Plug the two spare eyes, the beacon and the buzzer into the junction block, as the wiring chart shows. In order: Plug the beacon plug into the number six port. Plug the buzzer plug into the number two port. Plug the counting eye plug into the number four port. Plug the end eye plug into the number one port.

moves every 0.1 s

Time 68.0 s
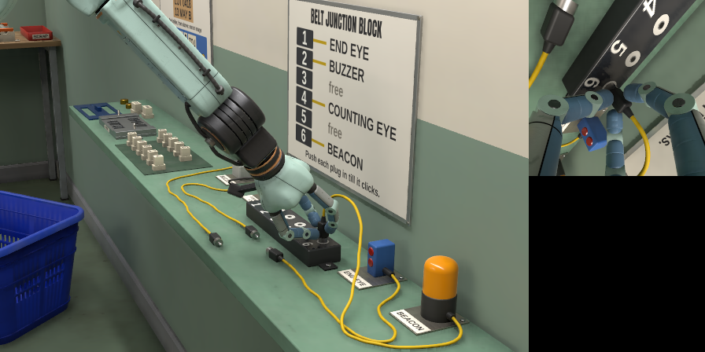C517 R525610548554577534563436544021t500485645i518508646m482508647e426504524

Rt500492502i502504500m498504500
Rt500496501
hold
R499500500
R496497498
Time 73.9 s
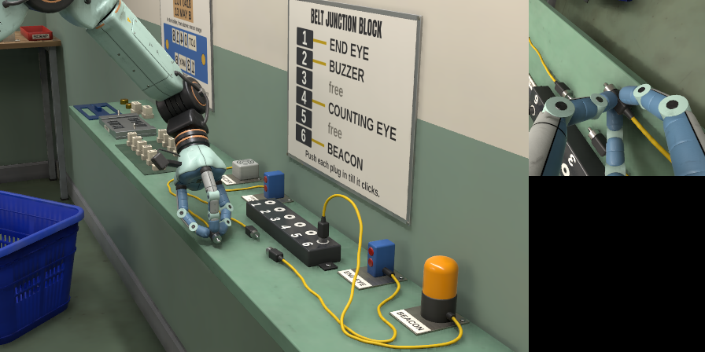C517 R481618567525574438473567569008t500492644i513504646m487505646e416514564

R500499500501500500500t500506497i480493488m521493488
R502495501504502500500t500513493i472489480m528489480
R505490502508504499500t500513492i471488479m529488479
R509490504513507499500
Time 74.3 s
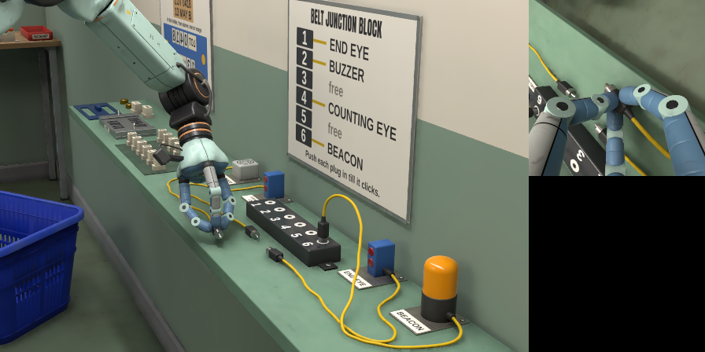C517 R482615568523579444476561576006t500493643i512504646m488505646e416511562

R512491506518510500500t500512493i470489478m529489479
R514491507523512500500
R516490508526513498500t500511494m530489479
R516490508527514498500
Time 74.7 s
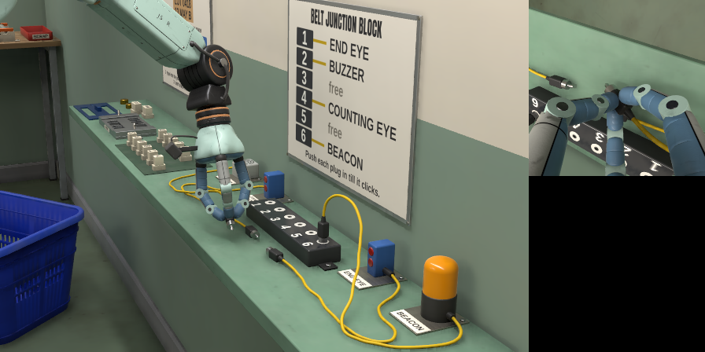C517 R488611572516594471493531595006t500493643i512504646m488505646e417506554

R516490508528515498500
R517490509528515498500
R517491509527515498500t500510494i469490478m531490478
R516491510526515498500
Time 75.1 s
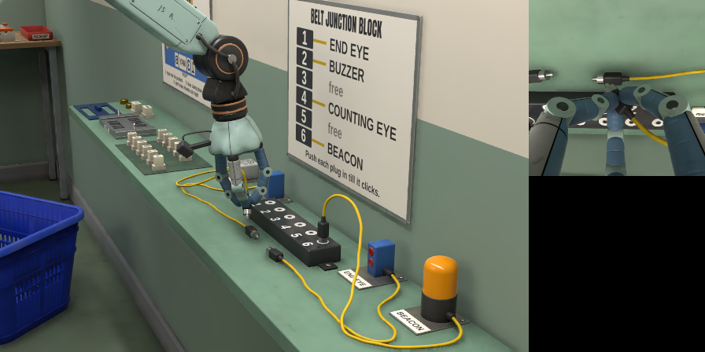C517 R496607577516598507516491598006t500493643i512505646m488505646e418501544

R516492511526516497500
R517494512526516496500t500509495i469491478m530490479
R517496512525516497500
R515499511522516497500
